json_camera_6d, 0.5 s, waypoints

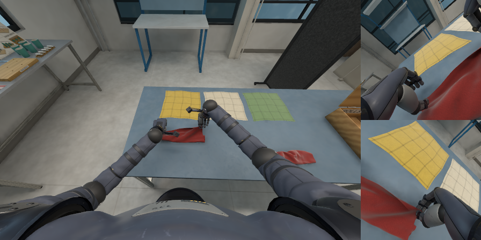R 131 45 780, 0 85 53, 1 -53 85, 0, tips 16 42 122, 21 56 125, 4 55 124, -12 52 122, -28 54 110. L -103 55 787, 0 39 92, -2 92 -39, 36, tips 15 -21 124, 21 -72 125, 4 -72 125, -12 -72 122, -28 -74 109. Base. Head 0 54. Camera 716, 0 -58 -81
{"right": {"position": [0.131, 0.045, 0.780], "rotation": [-1.000, -0.008, 0.009, 0.012, -0.534, 0.845], "gripper": 0.000, "thumb": [0.016, 0.042, 0.122], "index": [0.021, 0.056, 0.125], "middle": [0.004, 0.055, 0.124], "ring": [-0.012, 0.052, 0.122], "little": [-0.028, 0.054, 0.110]}, "left": {"position": [-0.103, 0.055, 0.787], "rotation": [1.000, 0.012, -0.010, -0.015, 0.922, -0.388], "gripper": 0.036, "thumb": [0.015, -0.021, 0.124], "index": [0.021, -0.072, 0.125], "middle": [0.004, -0.072, 0.125], "ring": [-0.012, -0.072, 0.122], "little": [-0.028, -0.074, 0.109]}, "base": [0.000, 0.000, 0.000], "head": [0.000, 0.948]}

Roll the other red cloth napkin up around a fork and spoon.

{"right": {"position": [0.132, 0.044, 0.803], "rotation": [-1.000, -0.009, 0.009, 0.012, -0.509, 0.861], "gripper": 0.001, "thumb": [0.016, 0.045, 0.121], "index": [0.021, 0.054, 0.124], "middle": [0.004, 0.055, 0.124], "ring": [-0.012, 0.053, 0.122], "little": [-0.028, 0.055, 0.110]}, "left": {"position": [-0.103, 0.050, 0.798], "rotation": [1.000, 0.011, -0.010, -0.015, 0.886, -0.463], "gripper": 0.036, "thumb": [0.015, -0.022, 0.124], "index": [0.021, -0.072, 0.125], "middle": [0.004, -0.072, 0.125], "ring": [-0.012, -0.072, 0.122], "little": [-0.028, -0.075, 0.109]}, "base": [0.000, 0.000, 0.000], "head": [-0.002, 0.948]}
